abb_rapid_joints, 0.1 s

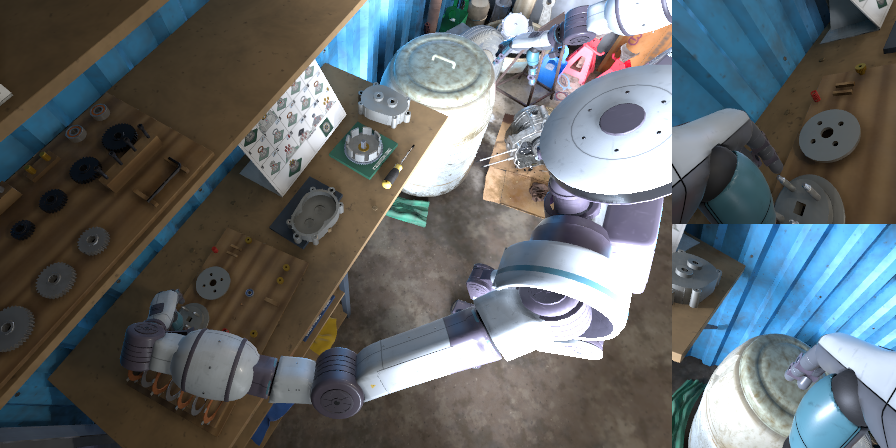R joints 62 140 -78 133 65 -11 49, 299 -653 151, 0 0 -100, 94 -35 0, 119, tips 21 -14 152, 30 130 154, 6 130 155. L joints 84 42 -23 48 74 -81 -57, 884 553 76, 0 0 -100, -72 69 -1, 50, tips 21 -10 153, 21 -106 155, 9 -54 93. Torso joints 447. Base. Camera 327 560 1185, 23 -37 -90, -89 -45 -5
T_ROB_R: MoveAbsJ [62.0,139.7,-78.2,132.6,65.4,-10.9,48.6], vmax, fine, tool0;
T_ROB_R: g_MoveTo 119.0;
T_ROB_R: Set_thumb [21.3,-13.6,151.9];
T_ROB_R: Set_index [29.9,129.6,153.6];
T_ROB_R: Set_middle [5.8,130.3,154.5];
T_ROB_L: MoveAbsJ [84.1,42.0,-22.9,47.9,73.7,-81.3,-56.9], vmax, fine, tool0;
T_ROB_L: g_MoveTo 49.8;
T_ROB_L: Set_thumb [21.4,-9.9,153.2];
T_ROB_L: Set_index [21.4,-105.8,154.9];
T_ROB_L: Set_middle [8.6,-54.4,93.4];
Set_torso [447.0];
Set_base [0.0,0.0,0.0];

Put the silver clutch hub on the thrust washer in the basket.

T_ROB_R: Set_thumb [21.2,-13.5,151.9];
T_ROB_L: MoveAbsJ [83.6,41.9,-23.3,47.4,74.0,-80.4,-57.6], vmax, fine, tool0;
T_ROB_L: g_MoveTo 49.7;
T_ROB_L: Set_thumb [20.7,-9.7,153.2];
T_ROB_L: Set_index [21.4,-106.0,154.9];
T_ROB_L: Set_middle [8.6,-54.0,93.1];
Set_base [0.0,0.1,0.0];
